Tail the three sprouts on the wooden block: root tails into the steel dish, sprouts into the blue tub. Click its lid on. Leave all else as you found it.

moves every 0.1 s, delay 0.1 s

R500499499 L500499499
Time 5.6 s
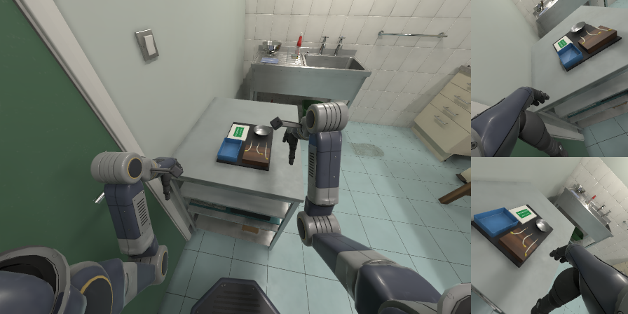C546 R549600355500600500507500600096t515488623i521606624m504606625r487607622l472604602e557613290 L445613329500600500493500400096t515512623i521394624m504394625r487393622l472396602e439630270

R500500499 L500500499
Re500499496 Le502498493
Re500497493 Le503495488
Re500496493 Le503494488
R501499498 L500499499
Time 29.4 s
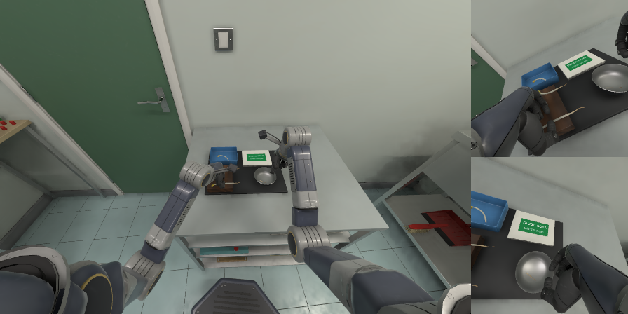C546 R539632356476594475532532589005t517533606i518562608m507543574r490540566l478540559e550620282 L487638347526596501505500400005t518468607i518439607m507456574r490459565l479461560e436631266

L500501499
L500505499
L500509499
L500511499
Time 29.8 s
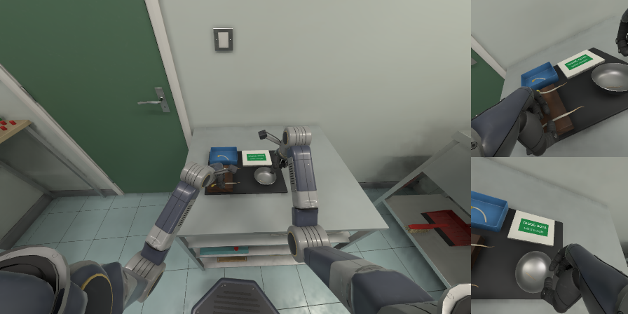C546 R539632356476594475532532589005t517533606i518562608m507543574r490540566l478540559e550620282 L487640347526596501505499400005t518468607i518439607m507456574r490459565l479461560e436631265

L500511499
L500509499
L500506499
hold
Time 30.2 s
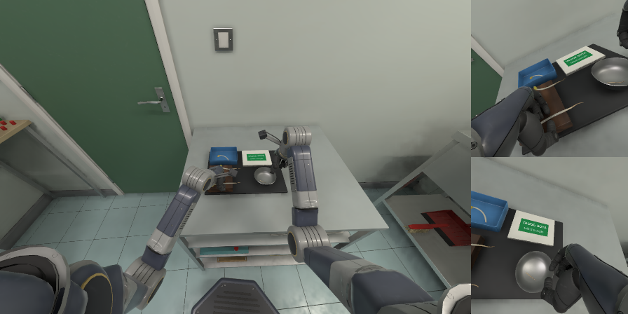C546 R539631356476594475532532589005t517533606i518562608m507543574r490540566l478540559e550620282 L487644347526596501505500400005t518468606i518439607m507456574r490459565l479461560e437632262

hold
Lt499500501i500500501
hold
Lt499496501i500503501
Li500504500
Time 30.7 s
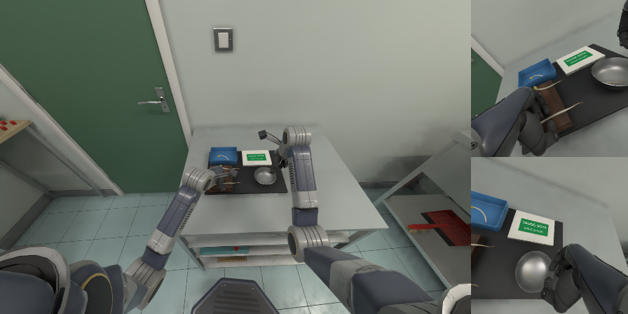C546 R539632356476594475532532589005t517533606i518562608m507543574r490540566l478540559e550620282 L487644348526596501505500400005t518468606i518439608m507456574r490459565l479461560e437632262

L500503499t499496500i500505500
Li501505500
Li501504500
Lt500498500i501504500
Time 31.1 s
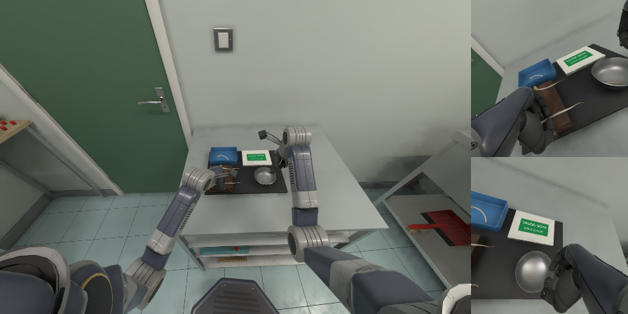C546 R539632356476594475532532589005t517533606i518562608m507543574r490540566l478540559e550620282 L487644348526596501505500400000t518463606i519445607m507456574r490459565l479461560e437632262

Lt500502500i499500500
Lt500499499i500502499m500500499l500500499
Lt500497499i500503499m500500497r500500497l501500497
L500500498
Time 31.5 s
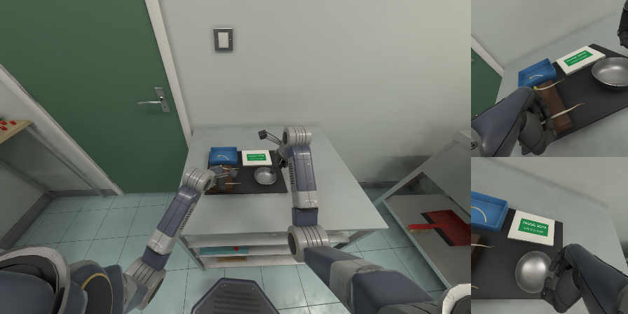C546 R539632356476594475532532589005t517533606i518562608m507543574r490540566l478540559e550620282 L487644348526596501505500400000t518463605i519447606m507456574r490459565l479461559e437632262

L500498498m500500497r500500497
L500495499t500497499i501504499m500500497r500500497l500500498
L501490499t500498499i500503499m500500497l500500498
R500500499 L505485501501502500500t500499500i500502499m500500497r500500497l500500498
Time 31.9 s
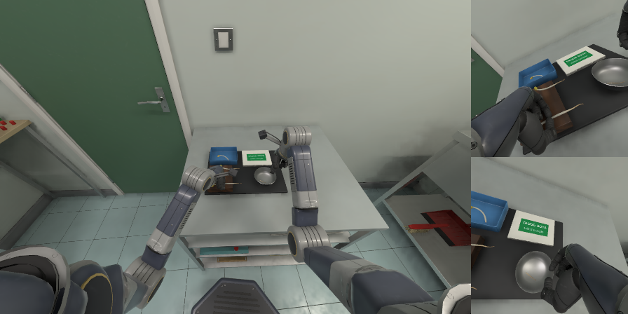C546 R539632356476594475532532589005t517533606i518562608m507543574r490540566l478540559e550620282 L487643347526596501505500400000t518462606i519448608m507456570r490459561l479461556e437632262

R499501499 L511483504503504501500m500500497r500499498l500499499
R496503500500499499500 L523487510507508502500m500500499r500499499
R494504501 L535493515510513502500t500498499r500499500e498492522
R493505501499499500500 L542497518511515502500
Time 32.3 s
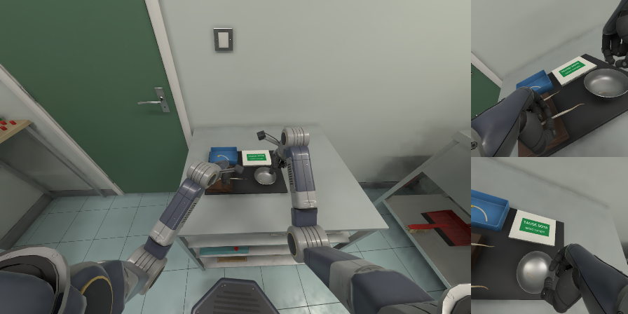C546 R537633356477594475532532589005t517533606i518562608m507543574r490540566l478540559e550620282 L494637351525597506496507400000t518463606i519448608m507456567r490459559l479460554e437630269

R493505501499498500500 L544501520512516502500
R493505501500498499500 L544504520513516502500t500497499i500503498
R493505501500498499500 L541506518513515502500i501504498m500500499r499500499l500500499
R495503500 L531506512510512501500t501496498m500499498r499499498l500499498
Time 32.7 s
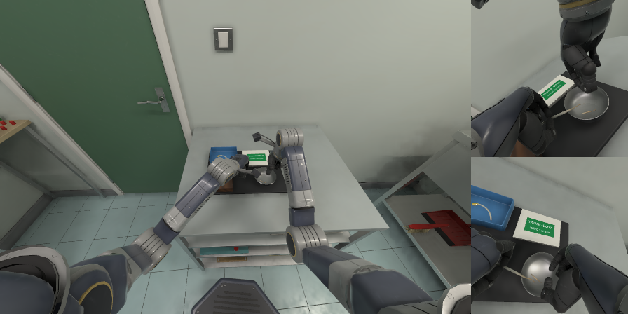C546 R534635357478594473530533590005t517533606i518562608m507543574r490540566l478540559e548620282 L513638360524596517472523407000t518462606i519448608m507456567r490458560l479460554e438626279

R497501500 L520504507506507501500t501495498m500500497
R498501499 L509501503503503500500i501504497m500500497r500499498l500499498
L502500500t500497499i500503498m500500499
L500500499t500498499i500502498m500500501r500500501l501500500
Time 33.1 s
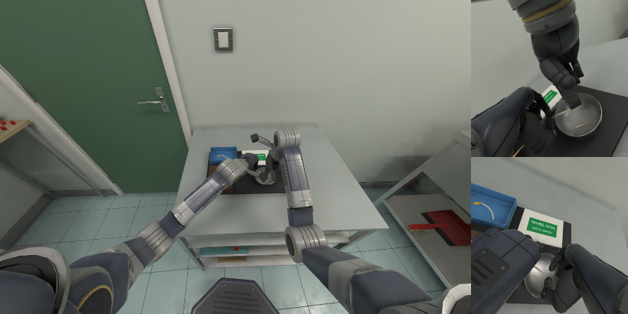C546 R533636357478594473529533590005t517533606i518562608m507543574r490540566l478540559e548620282 L521640364524595522463530412000t518462606i520448608m507456564r490458557l478459552e440624283

R500499499 Lm500500503r500501502l501501502
hold
Lr500501502l500501502
L499500499
L499500500
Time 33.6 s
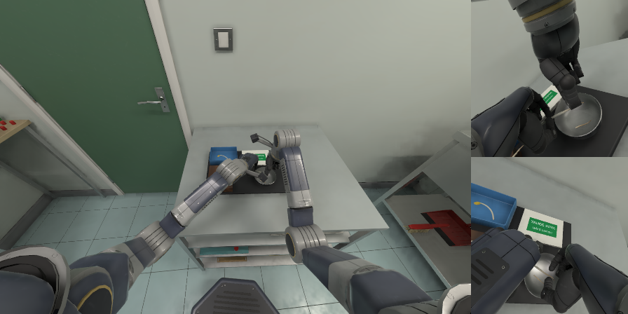C546 R533636357478594473529533590005t517533606i518562608m507543574r490540566l478540559e548620282 L521640364524594522463530412000t518462606i519448608m507456567r490459559l479460554e440624283

hold
hold
hold
R500503501500499501500 Lm500500501
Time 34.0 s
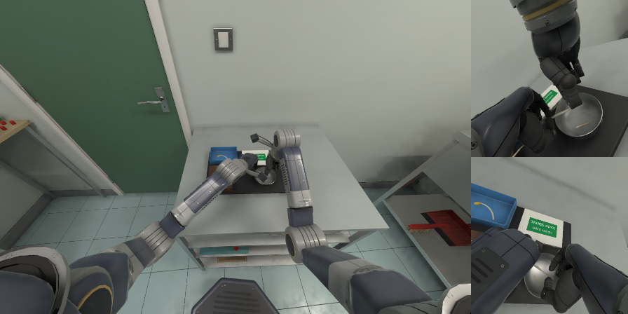C546 R533636357478594473529533590005t517533606i518562608m507543574r490540566l478540559e548620282 L521640364524594522463530412000t518462606i519448608m507456567r490459560l478460554e440624283

R499507502501498501500
R499510501501499501500
R498510499
R498508498
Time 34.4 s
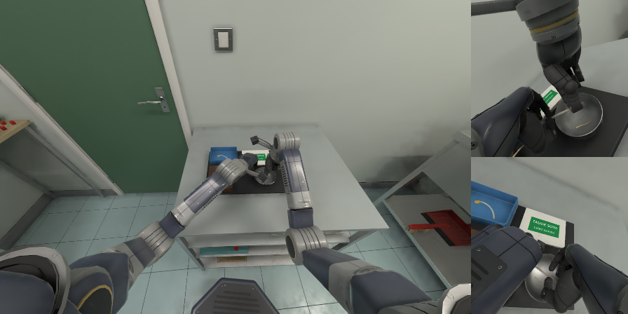C546 R533640358477594473527533591005t517533606i518562608m507543574r490540566l478540559e548621281 L521640364524594522463530412000t518462606i519448608m507456567r490459560l478460554e440624283

R498506498
R499503498500499500500
hold
hold
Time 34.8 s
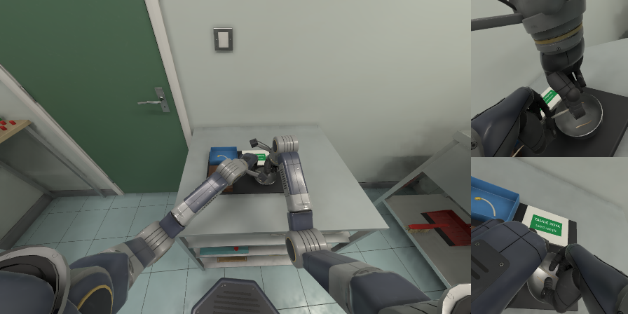C546 R532642358477594473526533591005t517533606i518562608m507543574r490540566l478540559e548622279 L521640364524594522463530412000t518462606i519448608m507456567r490459560l478460554e440624283

Rt500504500i500496500
Rt500505500i500495500
hold
Ri501495500
Ri501495500
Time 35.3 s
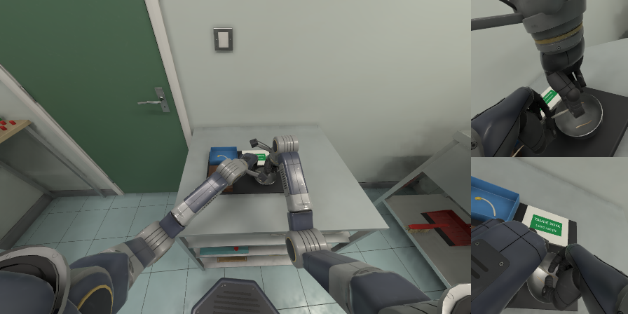C546 R532642358477594473526533591000t517537606i518557608m507543574r490540566l478540559e548622279 L521640364524594522463530412000t518462606i519448608m507456567r490459560l478460554e440624283

Rt500501500i501495500
Rt500502500
Rt500503500i500499500
Rt500501499i500498498
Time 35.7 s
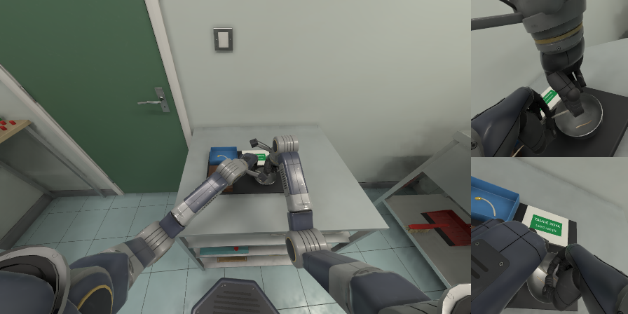C546 R532642358477594473526533591000t517538606i519553608m507543574r490540566l478540559e548622279 L521640364524594522463530412000t518462606i519448608m507456567r490459560l478460554e440624283

Rt501504498i501495497m500500497r500500498l501500498
Ri501494497r500500497
R500499498t501504498m500500497r500500497l501500497
R501499497m500500497r500500497 L499499499
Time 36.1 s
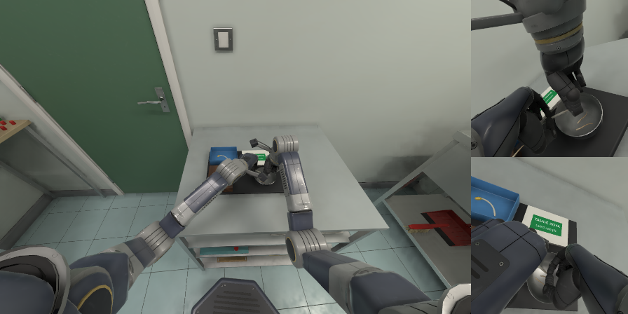C546 R532642358477594473526533591000t518540606i520551607m507543572r490540564l479540558e548622279 L521640364524594522463530412000t518462606i519448608m507456567r490459560l478460554e440624283

R501499497m500500497r500500497l500500498 L496498500
R501499497m500500497r500500497l500500498 L493497502
R500498497501500500500t500502499i500498499m500500497r500500497l500500498 L487495506500501500500
R500498497502501500500m500501498r500501498l500501498 L480493512500502500500e488494506
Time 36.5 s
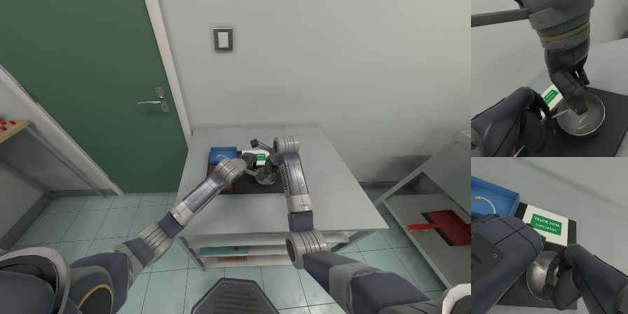C546 R532642357477594473526533591000t518539606i520550607m507543568r490540561l479540555e548622279 L519639365524594522463530412000t518462606i519448608m507456567r490459560l478460554e439624283

R500498497504501499500t500501499i500499499r500502499l500501499 L472494522500503500500e483489511
R499497497506501498500m500500501r500501501l500500501 L465497531499505500500e481485515
R498496498507501498500 L461499537498507500500e482482519
R498496497508501498500 L460500539498507500500e483479521
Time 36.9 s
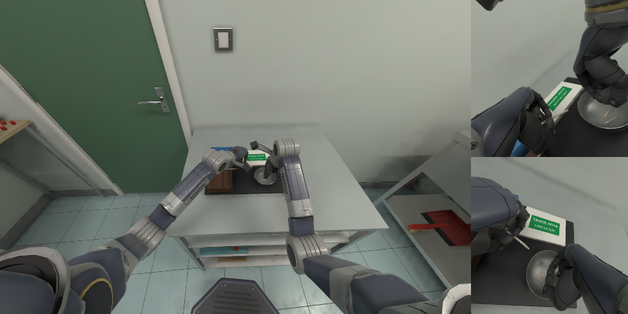C546 R533641356478595479528527592000t517539606i519551607m507544566r490541559l478540554e548624276 L507638374525595520459529414000t518462606i519448607m507456567r490459560l478460554e432620287

R499496497507500498500 L461501538498507500500
R499497497505500498500 L463501535498507500500t500497499i501503499
R500498498503501499500 L473500525499505500500i501504498m500500499r500499499l500499499
Rm500500501 L484499515500503500500t500496498m500500498r500499498l500499498
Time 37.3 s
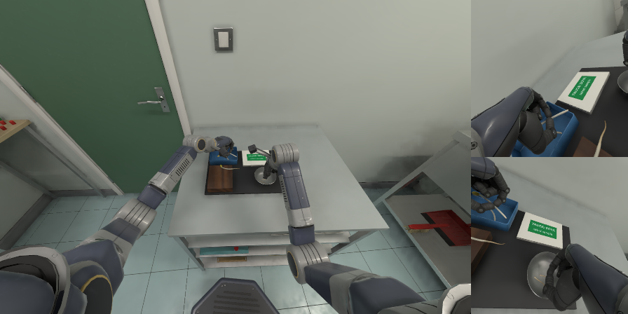C546 R532639356481598489529517594000t517539606i519551607m507544567r490541560l478540555e549626272 L490638391527595513449526418000t518462606i519448608m507456568r490459560l478460554e427610296

L493499506i500505497m500500497r500499497
Lt500497498i500503498
Lt500498499m499500500r499500500l501500500
Lm499500502r500500502l501501501
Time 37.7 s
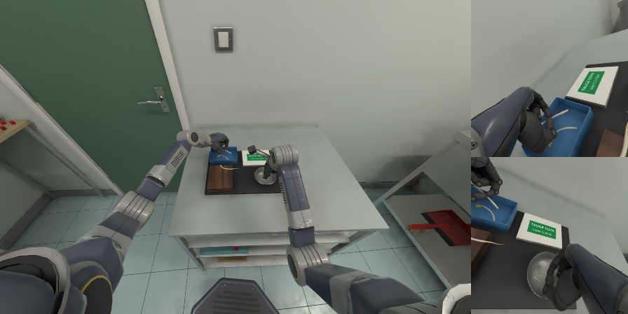C546 R532639356481598490530516594000t517539606i519551607m507544568r490541560l478540555e549627271 L486638396527595512447526419000t518462606i519448608m507456565r490458558l478459553e426607298

Lr500501502l501501502
Lm500500502
hold
L501499498
hold
L501499499
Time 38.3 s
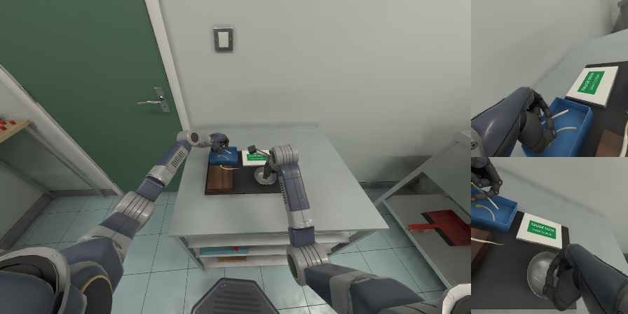C546 R532639356481598490530516594000t517539606i519551607m507544568r490541560l478540555e549627271 L486638395527595512447526419000t518462606i519448608m506456567r490459560l479460554e426607298

hold
hold
L500503499
L500508499
L500514498
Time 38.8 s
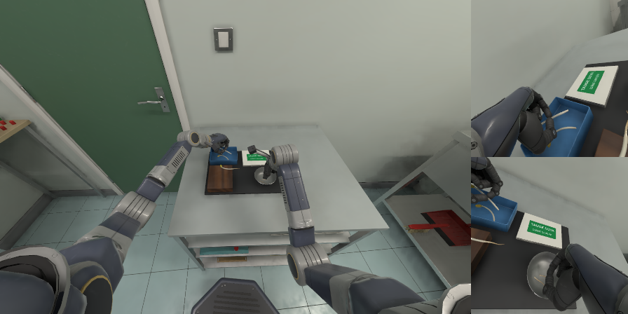C546 R532639356481598490530516594000t517539606i519551607m507544568r490541560l478540555e549627271 L486640395527595512447526419000t518462606i519448608m506456567r490459560l479460554e427607298

L500518499
L500515499
L500510499
L501504499
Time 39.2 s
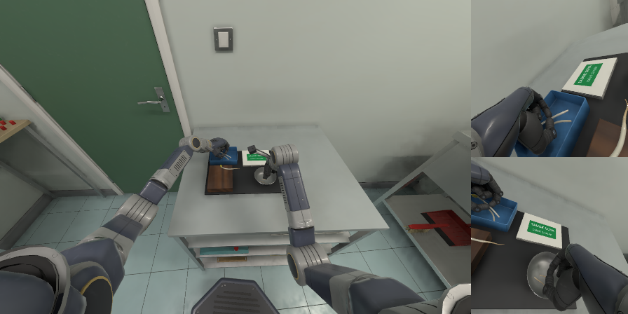C546 R532639356481598490530516594000t517539606i519551607m507544568r490541560l478540555e549627271 L486646395527595512447526419000t518462606i519448608m506456567r490459560l479460554e428609297

L501501498
hold
hold
R500499499 L500498499t500499499i500502499r500500501
R500498499501499500500t501500500i500502500m499500501r500500502l501500501 L500497499t500499500i500501500r500500501
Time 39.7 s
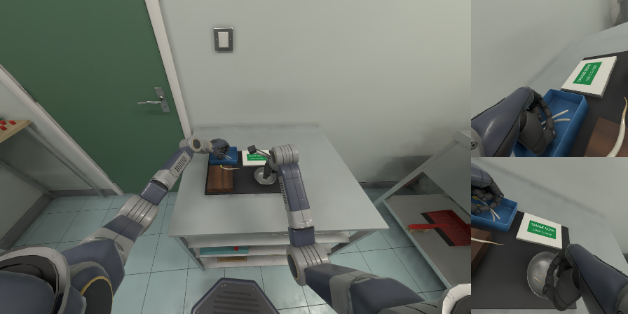C546 R532639356481598490530516594000t517539606i519551607m507544568r490541560l478540555e549627271 L486647395527595512447526419000t518462606i519448608m506456567r490459560l479460554e429610297

R501495498502499500500t500496501i499507501m499500502r500499503l501499503 L500493499t500501500i500499500r500500499
R502493497504499499500t500494501i499510501m500501504r500498504l500499504 L500488498t500502500i500498500r500500499
R504491496509496498500i499508500l500499504 L501481494499499500500t500504501i500496500
R506489495515493496500m500500502r500500502l500500502 L501477488497497500500t500506501i499492500m500500502r500500502l500500502
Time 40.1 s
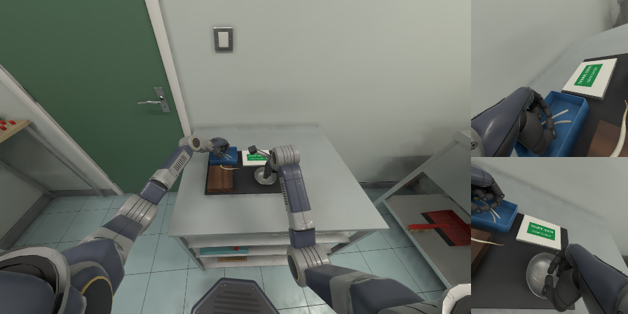C546 R532638356482598493529512595000t517536606i519557608m506544570r491540563l479539557e549627270 L486645395527595512447526419000t518463606i519447608m506456567r490459560l479460554e428609297

R508488493520492495500m500500502 L501481475492492500500t500503500m500501504r500500503
R509488492523491495500r500501501 L502490461488488501500i499495500r500500503e489508487
R508489493520492496500m500500502 L503498453486485501500m500501503l500500502
R506492495516494497500r499500501 L503502453486485501500m500500502r500500502
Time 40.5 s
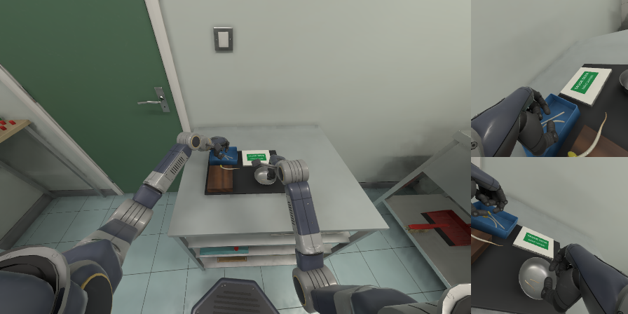C546 R536633354488597519517483597005t517533607i518561608m507544573r491540565l479539559e552633257 L486637385526596505457516411004t517467606i518439608m506457571r490459562l479460556e424611293

R504496497510497498500 L502503464489489501500m500500502r500500502l500500502
R502498499504499499500r500500501 L501502477492493500500m500499502r500500502
R501499500 L501501489
L500500497498499501500r500501501l500501501
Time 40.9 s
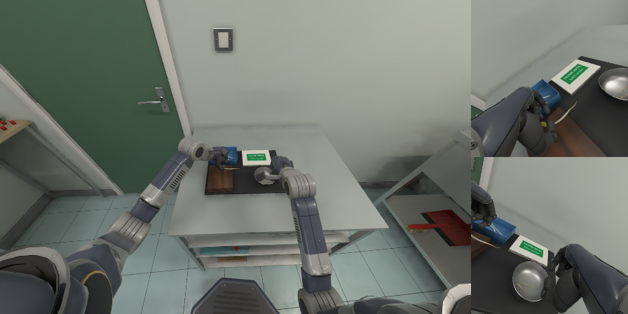C546 R538630354490594534511467594005t517533607i518561608m506544574r490540566l479539559e553634248 L487638369526596494473501404004t517467606i518438608m506457573r490459565l478460558e423617287

Lr500501501
L501500498500500500500l501501501
L501500498
L500500499
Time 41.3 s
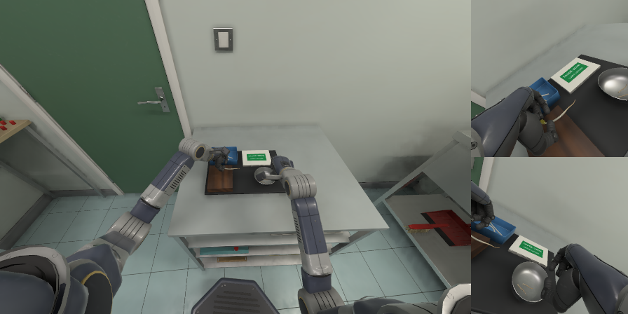C546 R538630354490594534511467594005t517533607i518561608m506544574r490540566l479539559e553634248 L487638368525597493474500403005t517467606i518438608m506456574r490460566l478461560e424617287

L500504499
L501509499
L501512499500499500500
L501511499
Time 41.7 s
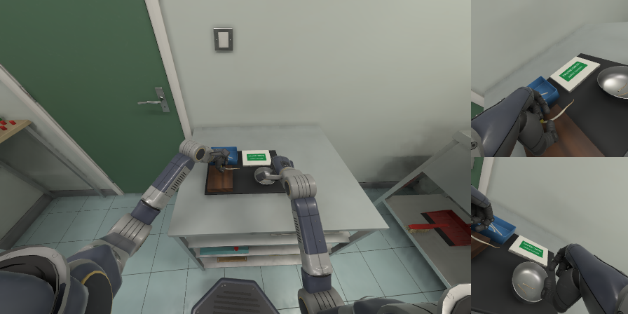C546 R538630354490594534511467594005t517533607i518561608m506544574r490540566l479539559e553634248 L487641368525596493474500403005t517467606i518438608m506456574r490460566l479461560e424618286

L500508499
L500505499
L500503499
R500500499
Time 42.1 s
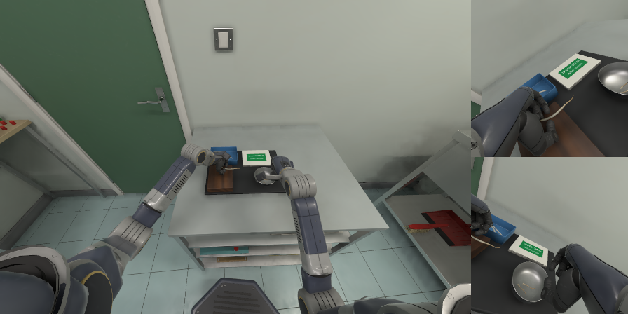C546 R538630354490594534511467594005t517533607i518561608m506544574r490540566l479539559e553634248 L487644368526596493475500403004t518467606i518439608m506456574r490460566l479461560e425619285

L500503499t500501501
hold
Lt500497501i500504501
Lt500496501
Li501505500
Lt500497500i501505500
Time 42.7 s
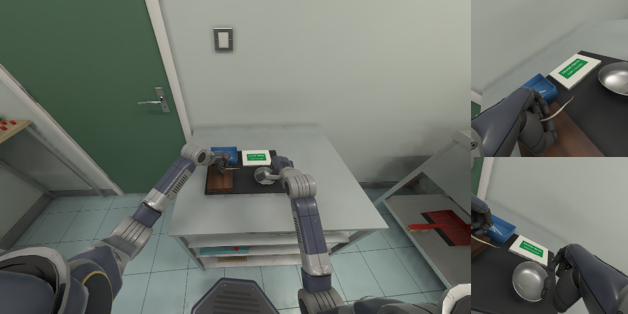C546 R538630354490594534511467594005t517533607i518561608m506544574r490540566l479539559e553634248 L487644369526596494475500403002t518465606i518441608m506456574r490460566l479461560e425619285

Li501505500
Li500505500
Lt500502500i500501500
Lt500499499i500503499m500500499r500500499l500499498
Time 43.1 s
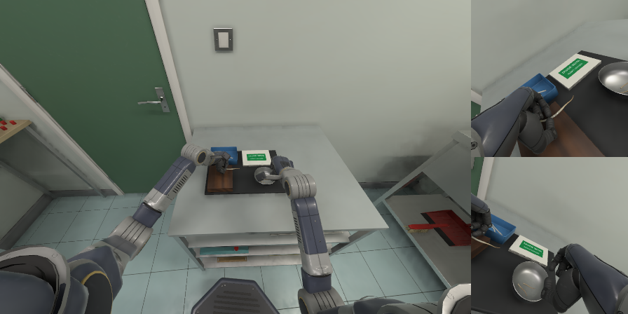C546 R538630354490594534511467594005t517533607i518561608m506544574r490540566l479539559e553634248 L487644368525596494475500403000t518462606i519447607m506456574r490460566l479461560e425619285

Lt500497498i501504498m500500497r500500497l500500497
L500501498l501500497
L500498498m500500497r500500497l501500497
L500492498m500500497r500500497
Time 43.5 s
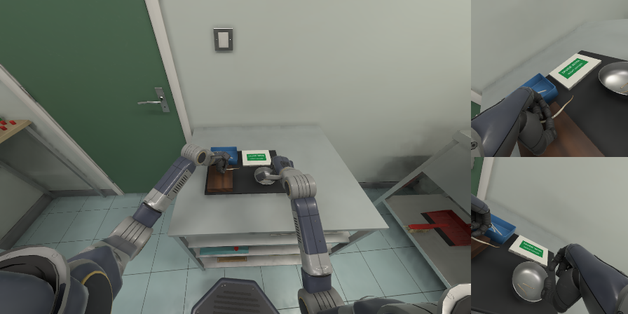C546 R538630354490594534511467594005t517533607i518561608m506544574r490540566l479539559e553634248 L487644368525596493475500403000t518463605i520448607m506456571r490460564l479461557e425619285

L502486498t500497499i500503499m500500497l500500498e497493507
R499501499 L510483497498501501500t500498500i500501500m500500497r500500497l500500498
R497503500 L521485495495502502500m500500497r500499498l500499499
R495506502 L537490492491503504500i500501499m500500499
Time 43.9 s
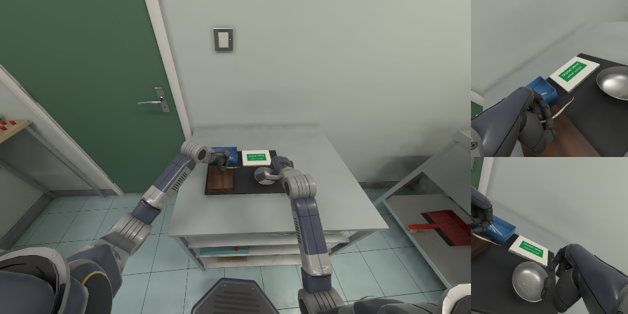C546 R538631354490594534511467594005t517533607i518561608m506544574r490540566l479539559e553635248 L489639368525597492475498403000t518463606i519448608m506456568r490460560l479461555e424616288

R494508503 L550495489488504505500i500502498
R494509503 L555501487488504505500
R494508502 L552506488488504505500
R495506501 L539506490491503504500m500500501r499499501l500500501e531481519
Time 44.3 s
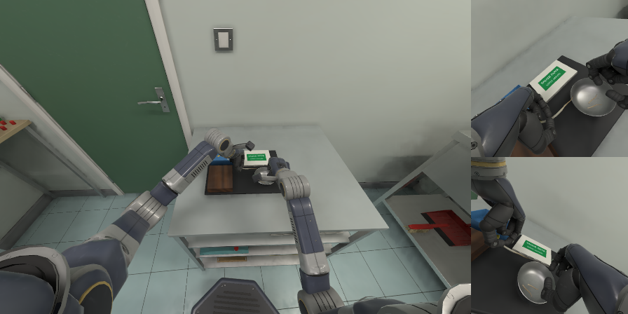C546 R535634355490594534511468594005t517533607i518561608m506544574r490540566l479539559e552635247 L509638363517595475470481407000t518462606i519448607m506456567r490459559l479460554e436608301

R497503500 L525504493495502503500
R498501500 L512502496498501501500t500497499i501503499
Lt500498499
hold
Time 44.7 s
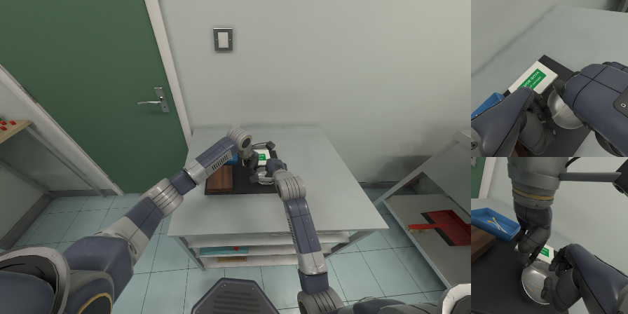C546 R533636356490594534511468594005t517533607i518561608m506544574r490540566l479539559e552635247 L521640359512593465468470410000t518462606i519448607m507456567r490459560l479460555e446602306

hold
hold
hold
L499499499
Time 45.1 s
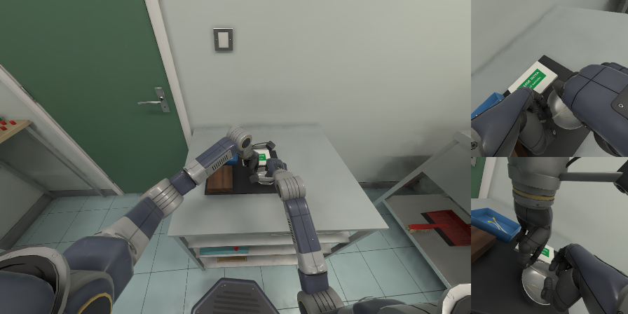C546 R533636356490594534511467594005t517533607i518561608m506544574r490540566l479539559e552635247 L521640360512593465468470410000t518462606i520448608m507456568r490458560l478460555e446602306

hold
hold
hold
R498501500500502497500
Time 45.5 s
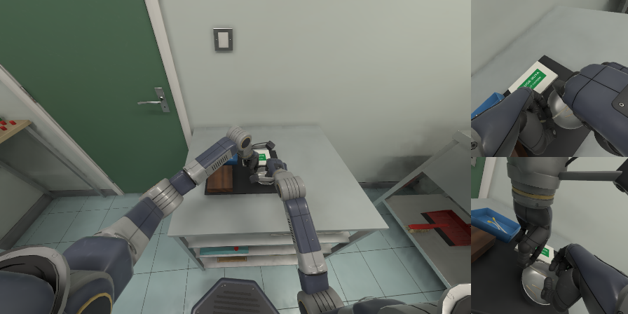C546 R533636356490594534511467594005t517533607i518561608m506544574r490540566l479539559e552635247 L521640360512593465468470410000t518462606i520448608m507456568r490458560l478460555e446603306

R497502501499503495500
R497504502499503496500 L499500500
R498507502500503497500
R499507502 L500499499
